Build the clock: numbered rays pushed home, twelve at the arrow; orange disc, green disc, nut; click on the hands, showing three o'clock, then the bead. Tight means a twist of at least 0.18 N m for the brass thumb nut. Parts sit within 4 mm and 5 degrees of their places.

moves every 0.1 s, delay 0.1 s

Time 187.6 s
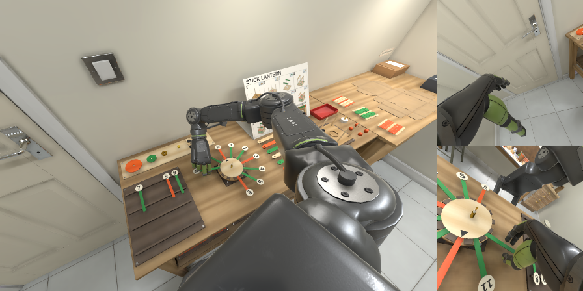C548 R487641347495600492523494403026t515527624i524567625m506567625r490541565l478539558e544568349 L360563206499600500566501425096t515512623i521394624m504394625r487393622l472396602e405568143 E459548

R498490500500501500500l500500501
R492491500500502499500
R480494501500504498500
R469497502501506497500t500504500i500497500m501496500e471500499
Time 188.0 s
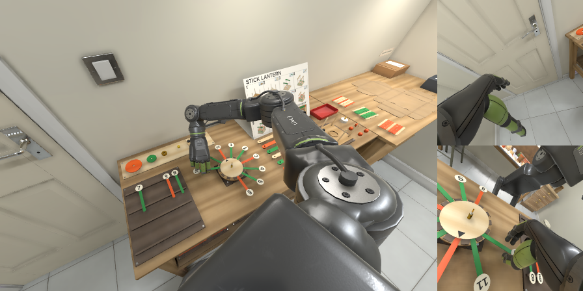C548 R484637347495600492521494403026t515527624i524567625m506567625r490540566l478539559e541568349 L360563206499600500566501425096t515512623i521394624m504394625r487393622l472396602e405568143 E459548

R466500502501507497500e466500498
R470501502501507497500t500503500
R482505501t501510498i499497500m500496499r500500499l501500499
R493510500t500500501i500499500m500500501r500500501l501500500
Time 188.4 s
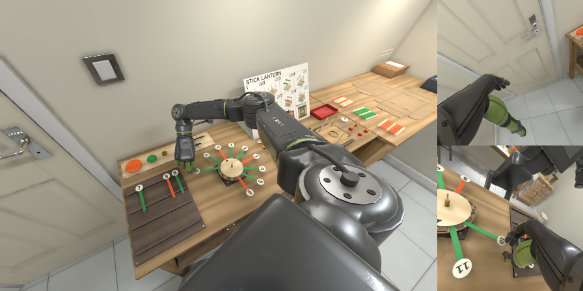C548 R471638348500600493511494401018t515530624i524564625m507563625r490540566l478539559e528569347 L360563206500600500566500425096t515512623i521394624m504394625r487393622l472396602e406568143 E459548

R499510500500501500500t501510497i499496499m499495498r500500499l501500499
R501507500t500495501i500501501m500502501r500500501l500500501
hold
R501501500
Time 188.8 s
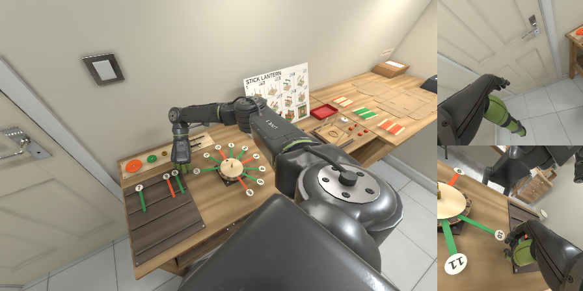C548 R469642348500600493510493401012t516535623i523562625m506561625r490540566l479539559e526571347 L361563206499600500566501425096t515512623i521394624m504394625r487393622l472396602e406568143 E459548

hold
hold
hold
R502498498
R503497497501499500500
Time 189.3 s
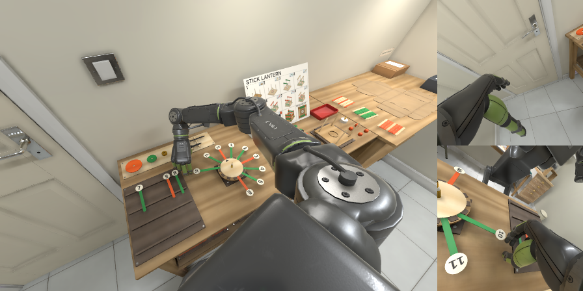C548 R469642348500600493510493401019t515530624i523564626m507564625r490540567l478539560e527571347 L361563206500600500566501425096t515512623i521394624m504394625r487393622l472396602e406568143 E459548

R504497498
R504497499
R505498500
R506499500
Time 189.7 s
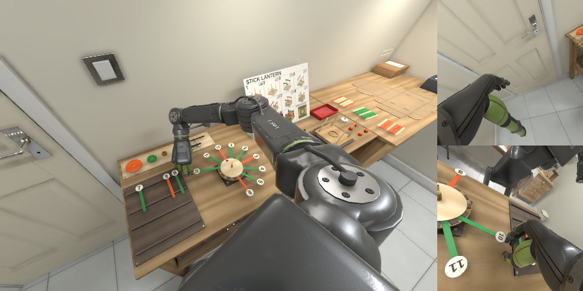C548 R470641347500600494511494401019t515530624i523564626m507564625r490540567l478539560e528570347 L360563206500600500566501425096t515512623i521394624m504394625r487393622l472396602e406568143 E459548

R505500501
hold
R503500504500502500500i501499499
R503501506500503500500
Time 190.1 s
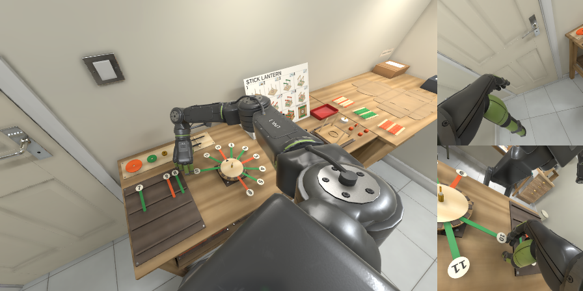C548 R471641347500600494511494401019t515530624i523564626m507564625r490540567l478539560e529570347 L361563206500600500566500425096t515512623i521394624m504394625r487393622l472396602e406568143 E459548

R503501509500504500500
R503501511500505500500i501500500
R504501512500505500500
R504501511500504500500
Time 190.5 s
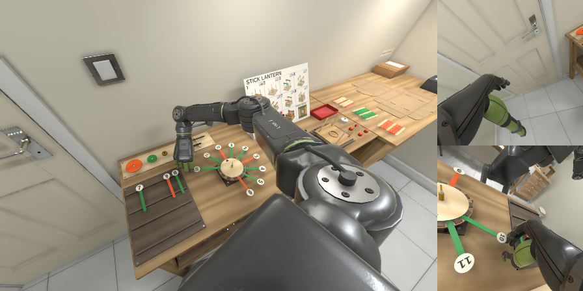C548 R471642351499600494504494400019t515530624i523563625m507564625r490540567l478539560e529571347 L361563206500600500566501425096t515512623i521394624m504394625r487393622l472396602e406568143 E459548

R504501508500503500500i502500501
R504501505500502500500
hold
R505500501i501501500
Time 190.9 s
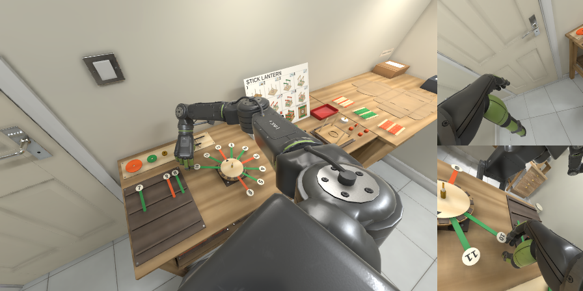C548 R471642354498600494499494400018t515530624i524562626m507564625r490540567l478539560e529571347 L361563206500600500566501425096t515512623i521394624m504394625r487393622l472396602e406568143 E459548

R507500500
R509500500i501502500
R512500500
R514501500
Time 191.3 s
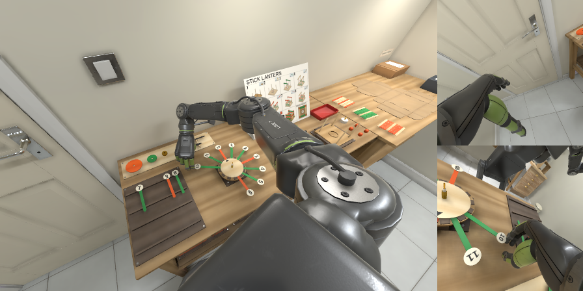C548 R473642354498600494499494400018t515530624i524562625m507564625r490540567l478539560e531571347 L361563206500600500566500425096t515512623i521394624m504394625r487393622l472396602e406568143 E459548

R514501500i501502500
R513500500i501503500
R512500500
R510501500i501502501
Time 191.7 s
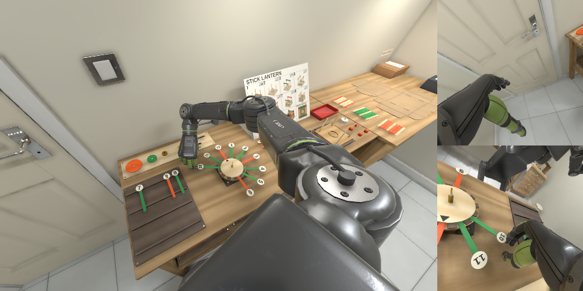C548 R476642354498600494499494400019t515530624i524563625m507564625r490540567l478539560e534571348 L361563206500600500566501425096t515512623i521394624m504394625r487393622l472396602e406568143 E459548

R508501501
R507500501
hold
R507501500
hold
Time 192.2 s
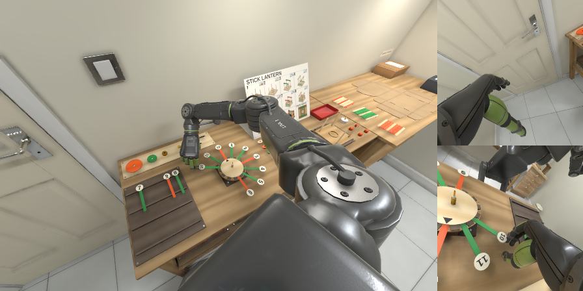C548 R477642354498600494499494400019t515530624i523564626m507564625r490540567l478539560e535571348 L361563206500600500566500425096t515512623i521394624m504394625r487393622l472396602e406568143 E459548

Ri502500500
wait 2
R504501500
R502501500
R500500500
R499499500i501500500
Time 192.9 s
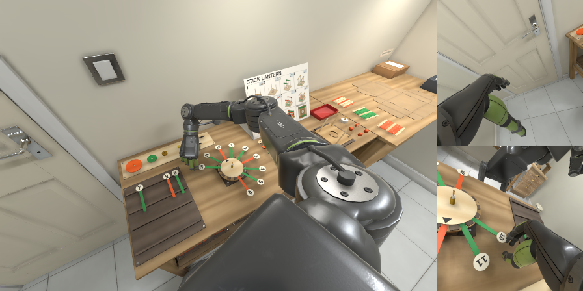C548 R476642354498600494499494400019t515530624i524564626m507564625r490540567l478539560e534571348 L361563206499600500566501425096t515512623i521394624m504394625r487393622l472396602e406568143 E459548

R499497500e494496501
R500494500
R501488500
R501483499i499500500
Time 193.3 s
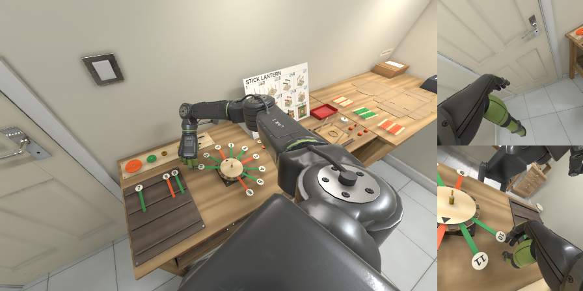C548 R475640354499600494500494400019t515530624i525564626m507564625r490540567l478539560e533569348 L361563206500600500566501425096t515512623i521394624m504394625r487393622l472396602e406568143 E459548

R499485497500504500500
R495490494500509500500
R487495489500517500500
R480498483500525500500
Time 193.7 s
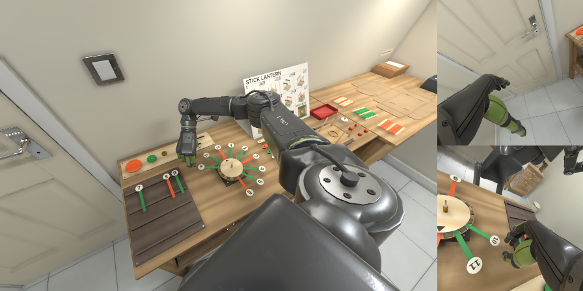C548 R473635352498600494490494401019t515530624i524564626m507564625r490540567l478539560e536567349 L360563206499600500566501425096t515512623i521394624m504394625r487393622l472396602e405568143 E459548

R473499477500534500500e517498501
R469499473500539500500
R469499472500541501500
R471500474500538501500
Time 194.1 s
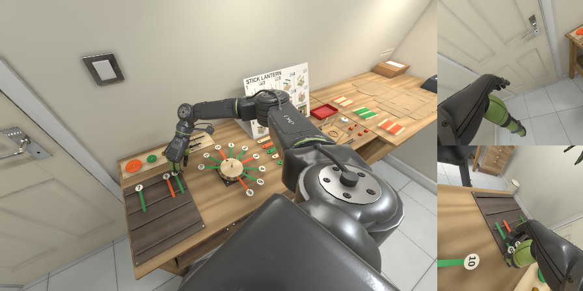C548 R460635342497600496442495419019t515530624i524564626m507564625r490540567l478539560e544567349 L360563206500600500566500425096t515512623i521394624m504394625r487393622l472396602e405568143 E459548

R477503479500530502500e503494501
R483506485500521502500
R491506491499513501500
R497505496500506501500
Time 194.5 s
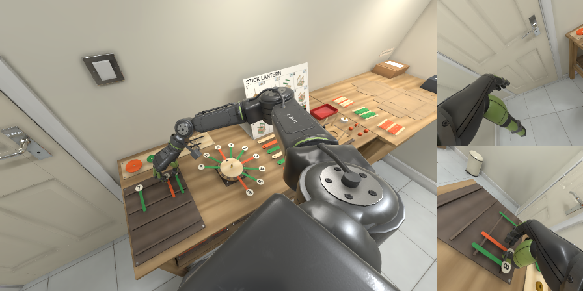C548 R451637334495600497415494448019t515530624i524564626m507564625r490540567l478539560e543565349 L360563206500600500566501425096t515512623i521394624m504394625r487393622l472396602e405568143 E459548

hold
R501500500500500500500
R501499500
hold
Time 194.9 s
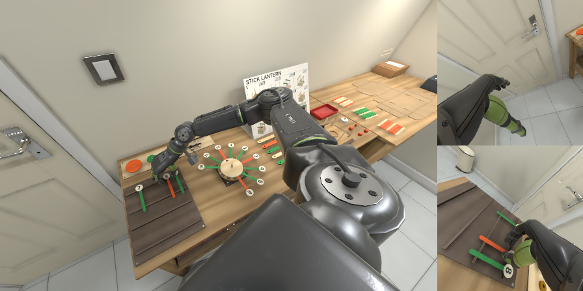C548 R450638333494600497413494451019t515530624i524564626m507564625r490540567l478539560e543565349 L360563206499600500566501425096t515512623i521394624m504394625r487393622l472396602e405568143 E459548

hold
hold
R501500500
R501503500
R501507500
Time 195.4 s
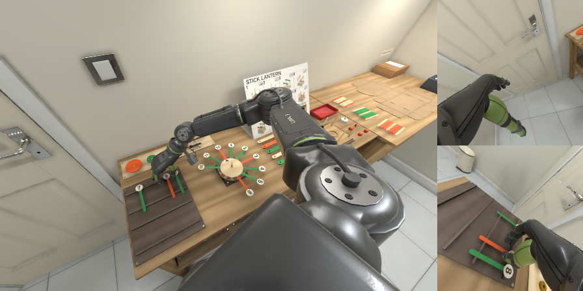C548 R450639333494600497413494451019t515530624i524564626m507564625r490540567l478539560e543566349 L360563206499600500566501425096t515512623i521394624m504394625r487393622l472396602e405568143 E459548

R501511499
R501514499
R501513500
R501509500
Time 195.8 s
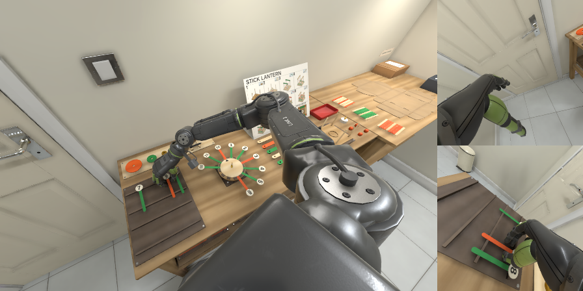C548 R450645333494600497413494451019t516530624i524564626m507564625r490540567l478539560e542569349 L360563206500600500566501425096t515512623i521394624m504394625r487393622l472396602e405568143 E459548

R501504500
Rt499505500i500494500m500495500
hold
Ri500494500m500494500
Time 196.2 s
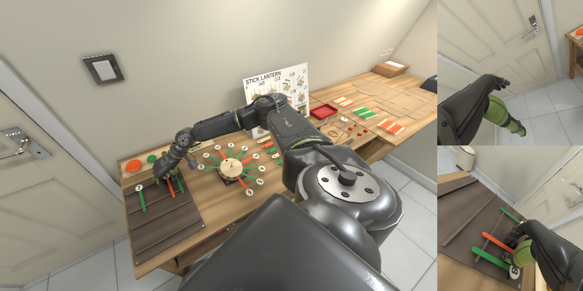C548 R449645334494600498413494451015t516530625i524560626m507560626r490540567l478539560e541569349 L360563206499600500566501425096t515512623i521394624m504394625r487393622l472396602e405568143 E459548

R502505500t499507500i500496500m500496500
hold
Rt500508498i499496499m499497499r500500499l500500499
Rt499506499i499500500m500499500l501500500
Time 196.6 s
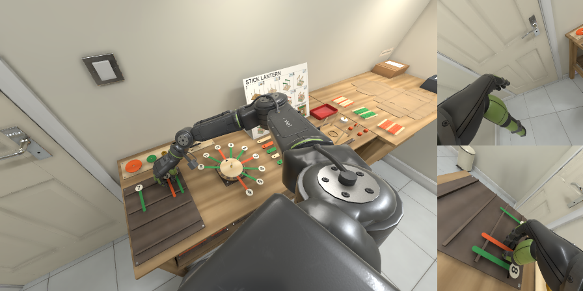C548 R450645334495600498413494451008t516533625i524555626m506556625r490540566l478539559e541569349 L360563206499600500566501425096t515512623i521394624m504394625r487393622l472396602e405568143 E459548

Rt499507499
Rt499507499
Rt498508498
Rt498509497i501499499m500499499
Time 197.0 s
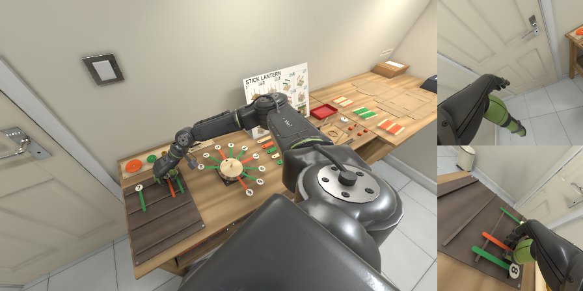C548 R450645334495600498413494451008t516534626i523557626m507557626r490540566l479539560e541569349 L360563206499600500566501425096t515512623i521394624m504394625r487393622l472396602e405568143 E459548

hold
Rt499509498
R501503499t499509498m499498499
R501501499i499498499
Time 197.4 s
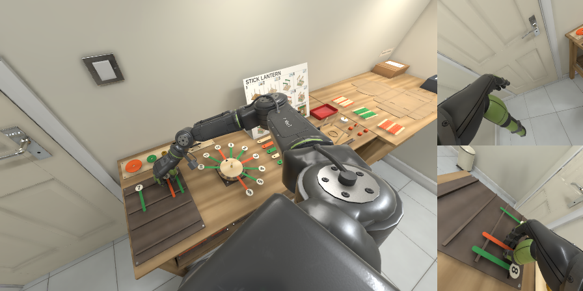C548 R450645333495600498413494451007t515536625i525557625m507558626r490540566l479539560e541569349 L360563206499600500566501425096t515512623i521394624m504394625r487393622l472396602e405568143 E459548

R501494500t499509497i499497499
R502484500t500509497m500496498e504490502
R503478501500498501500t500509497i499496499e503486503
R506478500500494500500m500495498e505489502
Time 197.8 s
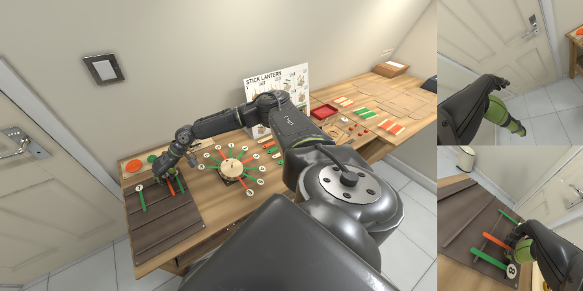C548 R451638333494600498414494449006t514537625i524558626m506558626r490540566l479539560e543565349 L360563206500600500566500425096t515512623i521394624m504394625r487393622l472396602e406568143 E459548

R512484499500487500500i499495499m500495498
R518491499500478501500t501509497m500494498
R525497499500470501500i499495499
R530499499500462501500t501510497m499493498
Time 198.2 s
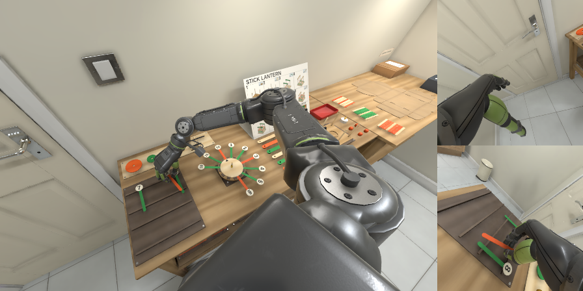C548 R457635333495600496433494426006t514537625i524557626m507558626r490540566l479539560e545566349 L360563206499600500566501425096t515512623i521394624m504394625r487393622l472396602e405568143 E459548

R533499499500457501500m499493497e492502500
R534500498500456501500t501510497i499495498e489498501
R534499498500455502500t502511497e488497501
R535500498500454502500i499494498m499493497
